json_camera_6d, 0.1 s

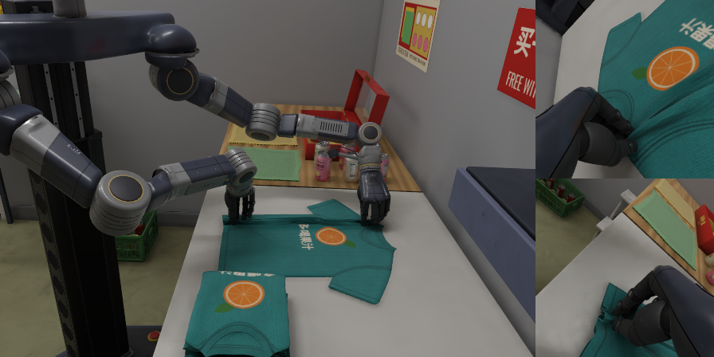R -93 109 1180, -3 90 43, -3 -43 90, 0, tips 15 35 125, 22 49 125, 7 51 126, -13 47 121, -28 49 110. L 270 117 1195, 0 90 43, -3 -43 90, 0, tips 15 -36 125, 21 -52 126, 2 -49 126, -12 -47 122, -28 -49 110. Base. Camera 1420, 4 -90 -42
{"right": {"position": [-0.093, 0.109, 1.180], "rotation": [-0.999, -0.016, -0.045, -0.034, -0.431, 0.902], "gripper": 0.000, "thumb": [0.015, 0.035, 0.125], "index": [0.022, 0.049, 0.125], "middle": [0.007, 0.051, 0.126], "ring": [-0.013, 0.047, 0.121], "little": [-0.028, 0.049, 0.110]}, "left": {"position": [0.270, 0.117, 1.195], "rotation": [-0.999, 0.012, -0.030, -0.032, -0.426, 0.904], "gripper": 0.000, "thumb": [0.015, -0.036, 0.125], "index": [0.021, -0.052, 0.126], "middle": [0.002, -0.049, 0.126], "ring": [-0.012, -0.047, 0.122], "little": [-0.028, -0.049, 0.110]}, "base": [0.000, 0.000, 0.000]}

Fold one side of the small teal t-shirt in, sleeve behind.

{"right": {"position": [-0.094, 0.113, 1.182], "rotation": [-0.999, -0.021, -0.049, -0.035, -0.428, 0.903], "gripper": 0.000, "thumb": [0.020, 0.077, 0.102], "index": [0.018, 0.026, 0.113], "middle": [0.005, 0.037, 0.119], "ring": [-0.012, 0.048, 0.121], "little": [-0.028, 0.049, 0.110]}, "left": {"position": [0.270, 0.120, 1.197], "rotation": [-0.999, 0.012, -0.031, -0.033, -0.427, 0.904], "gripper": 0.000, "thumb": [0.021, -0.079, 0.102], "index": [0.018, -0.026, 0.113], "middle": [0.006, -0.037, 0.119], "ring": [-0.012, -0.047, 0.122], "little": [-0.027, -0.050, 0.109]}, "base": [0.000, 0.000, 0.000]}
